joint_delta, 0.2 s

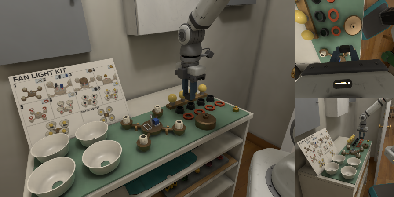R joints 31 11 124 0 45 -91, 407 -209 147, 0 -1 -100, -87 49 0, 31. Torso joints 491. Base. Camera 216 378 429, 49 -76 -43, -85 -52 -7

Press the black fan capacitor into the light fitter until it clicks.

R421510453507537575469 B500500500
